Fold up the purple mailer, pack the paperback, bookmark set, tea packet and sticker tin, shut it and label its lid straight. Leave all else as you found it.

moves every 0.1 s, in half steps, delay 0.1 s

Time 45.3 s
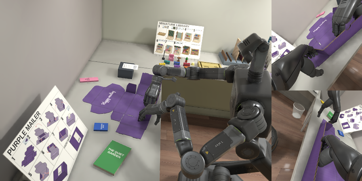C533 R546713535500600500464500407044t515516625i521575626m504576625r488577621l472579609e617683595 L537704493492600504589509455059t515490625i521417625m504416625r488416622l472413610e571686408

Rt501504499 L533496566500486500500e477510581
Rt501505499 L531496556499488502500i501499500e483510571
Rt501505500 L518496534499492502500
Rt501505500
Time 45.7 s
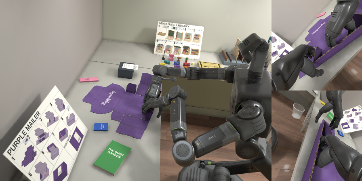C533 R546713536500600499464499407044t515516624i521575626m504576625r488577621l472579609e617684595 L542704505492600503593509463059t515490625i521416625m504416625r488416622l472413610e568687422

Rt501505500i499501500
Rt501505500i499501500
hold
Rt501506500
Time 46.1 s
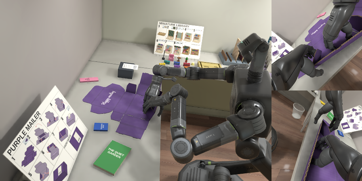C533 R546713536500600499464499407044t515517624i521576625m504576625r488577621l472579609e617684595 L542703506492600503593509464060t515490625i521416625m504416625r488416622l472413610e568687422

hold
L498500499
hold
Rt502506500 L498500499
hold
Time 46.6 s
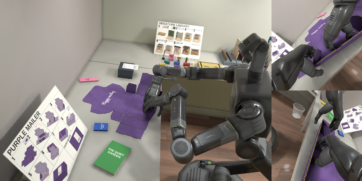C533 R546713536500600499464499407044t515517624i521576625m504576625r488577621l472579609e617683595 L542704506492600503593509464060t515490625i521416625m504416625r488416622l472413610e568687422

Li500501501
hold
Rt502506500i499500500 L500498503t500496500i499500500m500505500r500505500l500504500
L501496508i500498499
L501496511t500496499m500505500r500505500l500503500
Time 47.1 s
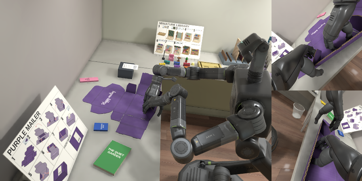C533 R546713536500600500464500407043t515517624i521576625m504576625r488577621l472579609e617683595 L542704507492600503593509464055t515488625i521415626m504420625r488419622l472417610e567687423

L499494513t500496500m500505500r500505500l500503500
L499496510t500496500m500505500r500505500l500504500
Rt502507500 L500496506t500496500m500505500r500505500
Lt500496500m500505500r500505500l500503500
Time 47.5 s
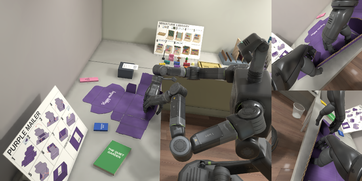C533 R546713536500600500464500407043t515518625i521576625m504576625r488577621l472579609e617683595 L542703509492600503593509464048t515483624i521414625m504426625r488425622l472421610e567687425

Ri500499500 Lt500496500m500505500r500505500l500503500
Lt500496500m500505500r500505500l500504500
Lt500496500m500505500r500505500
Lt500496500m500505500r500505500l500504500
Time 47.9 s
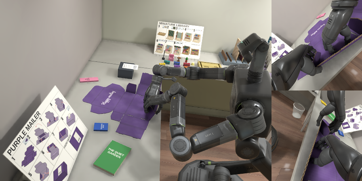C533 R546713536500600500464500407043t515518625i521576625m504576625r488577621l472579609e617683595 L542703509492600503593509464041t515479624i521414625m504432625r488431622l472425610e567687425

Ri500499500 Lt500496500m500505500r500505500l501504500
Lt500501500m500505500r500505500l501504500
Rt501506499 Lt500499500i500502501m500501500r500499500l500501500
Lt501488497i500507500m500502498r500494500
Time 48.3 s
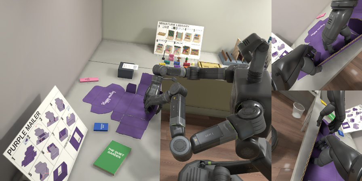C533 R546713536500600500464500407043t515518625i521576625m504576625r488577621l472579609e617683595 L542703509492600503593509464038t515478625i521414625m504436626r488437622l473429610e567687425

Ri500498500 Lt502477494i500513500m500504498
Rt501507499
Li500509499m500508498r500501500l500502500
Lt500498500i500502499m501508498r500504500l500505500
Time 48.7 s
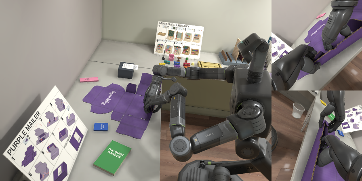C533 R546713536500600500464500407043t515517624i521576625m504576625r488577621l472579609e617683595 L542703508492600503593509464015t516462621i521427625m504438624r488431622l472429610e567687425

Li500501500m501508498r500505500
Lt500499501m500507499l500504500
Lt501496500i500501500m500505499r500503500
Lt501494499i500502500l500502500
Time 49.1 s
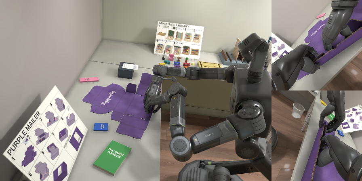C533 R546713536500600500463500407043t515517624i521576625m504576625r488577621l472579609e617683595 L542703509492600503593509464014t515464623i521428625m504443625r488436622l472434610e567687425

Lt501493498i500503499m500505498r500503500l500503500
Rt500508499 Lt501493498
Lm500506498r500502500
Rt500504500i500501500m500504500r500503500l500503500 Lt501496499m500503499
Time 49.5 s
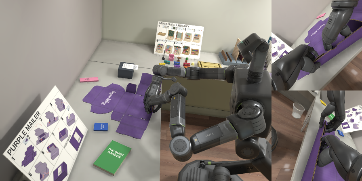C533 R546713536500600499463499407043t515518624i521576625m504576625r488577621l472579609e617683595 L542703509492600503593509464010t515462623i521431624m504445624r488439622l472437610e567687425

Rt500497500i500507500m500510500r500508500l501507500 L498496496t500499500m501500500r500499500l500499500
Rt500495500i500509500m500511500 L495494493t500501500i500499500m500498500r500498500
Rt500493500i500510500m500509500l500504500 L494494492t500502500i500497500m500497500r500497500l500497500
Rt500491501i500510500 L492492491t499502500m500498500r500497500l500497500
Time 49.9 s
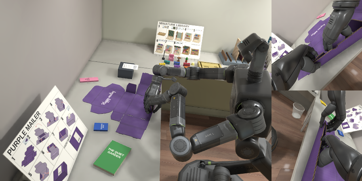C533 R546713536500600499463499407049t515518623i521580625m504585625r488584621l473586609e617684595 L541702508492600503593509464015t516465623i521430624m504441625r488437622l472435610e567687424

Rt500490501i501509500 L494488489t499502500i500496501m500498500r500497500l500496500
R504514501t500489501i501507500m500502501 L494482489t499508500i500493501m500492500r500492500l500492500
R505498504t500488501i500500501m500501501 L492470488t499514500i500488501m500485500r500490500l501489500
R500482506t500487501i499496500m500501501 L491460486t500516500i500487500r500490500l501491499
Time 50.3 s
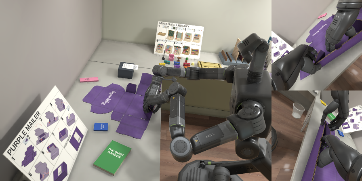C533 R546713535500600500464500407062t515511624i522589625m504588625r488584621l472586610e617683595 L539699505492600503593509464033t515475624i521421625m504433625r488429622l472427610e566685423

R485476511500504500500t500493500m500499501 L489452485t500514500i500494500m500491500
R466480518499510502500t500502500i500497500m500497500 L486454482502502501500t500504500r500498500
R442490529500518500500t500505500m500497500 L475464483505508504500t500498500i500503500
R423496539500522500500 L464474487508516509500i500504500
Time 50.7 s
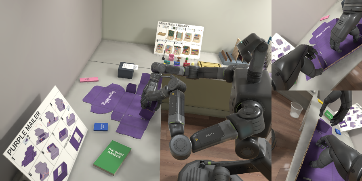C533 R539710539500600499457500410062t515507625i521584625m504586626r488584621l472586610e614681593 L536690502491599504592510462050t515485624i521415625m504424625r488424622l473422609e565681420

R411498547500524500500m500498500 L453484490511524515500i500505500
R410498548502524501500 L447492494514528518500i500505500e516500448
R414498547502524501500 L444496494514530518500i500504500
R422500541500522503500 L443494492514530518500i500504500
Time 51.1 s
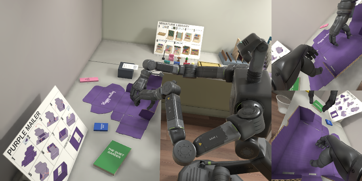C533 R520710549501600499443500418059t515509625i521584626m504584626r488584621l472586610e606674585 L524688501482597515581523447045t515482624i521421625m504424625r488424622l473422609e568680411

R447508528502516501500 L444494494514530518500i500503500
R470516516502508501500 L444494494515530519500
R488524508502504501500 L444496494515530519500
R499528504 L443502492514528518500i500501500
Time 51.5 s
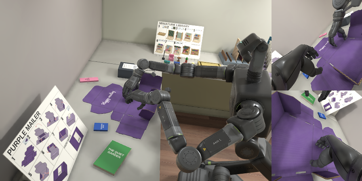C533 R512713553501600500437500423059t515509625i521584626m504584626r488584621l472586610e601671579 L512687500475592529565538434043t515482624i521424625m504424625r488424622l473422609e571681404

R503520500 L437512493511520515500
Rm500502500 L433528494508512509500
L426550496503506505500
R505518504t501502500 L425560495
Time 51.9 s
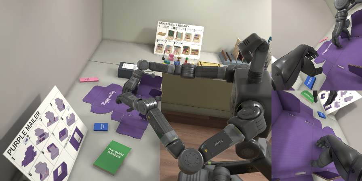C533 R512713552500600500436500423060t515508625i521583625m504583625r488584621l472586610e601671578 L498692499472589537554547430043t515482624i521424625m504424625r488424622l473422609e571683405

Ri500501500 L433558494
L447544496
Rm500502501 L472524499
Rt500503500
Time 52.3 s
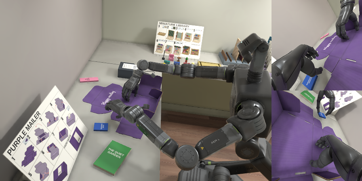C533 R512713552500600500437500423060t515509624i521583625m504583625r488584621l472586610e601671579 L487702498472588537554547430043t515482624i521424625m504424625r488424622l473422609e570685411

Ri499501500m499502501
L502496501500500500500
Ri499501500
Rt500503500
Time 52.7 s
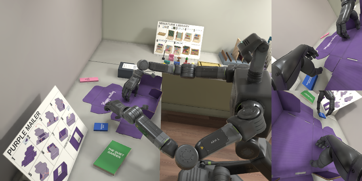C533 R512713552500600500437499423060t515509624i521584625m504584625r488584621l472586610e601671579 L487702498471588537554547430043t515482624i521424625m504424625r488424622l473422609e569685411

L502510501
Rt500504500 L503526503
Rm500502501 L503538505
L503540505
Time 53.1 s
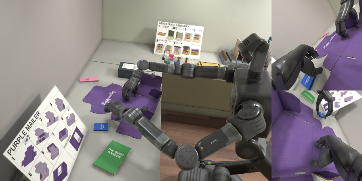C533 R512713552500600500437499423060t515509624i521584625m504584625r488584621l472586610e601671579 L487707498471588537554547430043t515482624i521424625m504424625r488424622l473422609e570687412

L503530508
L505512515
L507500519500502500500
Rt500504500 L508500521t501500501
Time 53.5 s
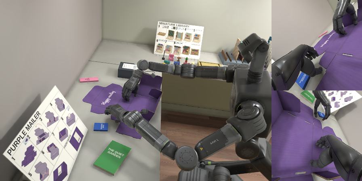C533 R512713552499600500437499423060t515509624i521584625m504584625r488584621l472586610e601672579 L488711500472588537554547430042t514482624i521424625m504424625r488424622l473422609e571688413

L505500515500500500500
Rt500505500
L503490508
Ri500501500 L503472508
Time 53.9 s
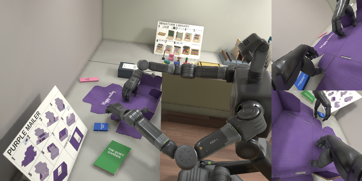C533 R512713552499600500437499423060t515509624i521584625m504584625r488584621l472586610e601671579 L489710502472589537554546430044t512483624i521424625m504424625r488424622l473422609e570688414

L504456514t504499500e490480499
L505448518t506497500
L508452521t507496500
L510456525t507495500
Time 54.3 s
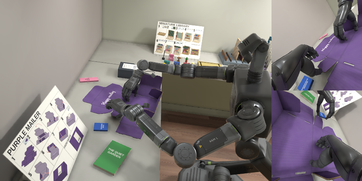C533 R512713553500600500437499423060t515509624i521584625m504584625r488584621l472586610e601672579 L489701504471588537553547429046t512485624i521424625m504424625r488424622l473422609e568684415

Rm499502501 L505464510t508495500
Ri500500501 L496474489t508495500
Rt500506501m499502502 L489502467t504497500
L487536457t498501500
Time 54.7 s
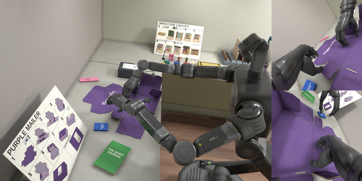C533 R512713553499600499437499423059t515510624i521584626m504585625r488584621l472586610e601672579 L489697503472588537553547430041t519480625i521424625m504424625r488424622l473422609e568683414

Rt500505500 L491562465t496502500
L495568485
Rt500504500i500501500m500499500 L503548508
Rt500508499i500498499m500498499 L511514530
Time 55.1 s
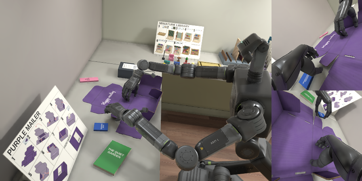C533 R512713553499600499437499423058t515511625i521584626m504584626r488584621l472586610e601672579 L488709499472588537554547430042t516482625i521424625m504424625r488424622l473422609e571688412

L516478543
Rt500506500 L517456550
Rt500504500i500498500m500499500 L518446556
Rt500503500i500499500 L523450565
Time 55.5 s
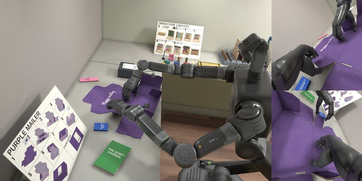C533 R512713552500600500436500423058t515510624i521584625m504583625r488584621l472586610e601671579 L490703508472588537554547430043t514483624i521424625m504424625r488424622l473422609e568686417

Rt500502500m500500501 L526464573
L526484579
Rt500501500i500500501m500501500 L525510578e493506550
Ri500501500 L525532572
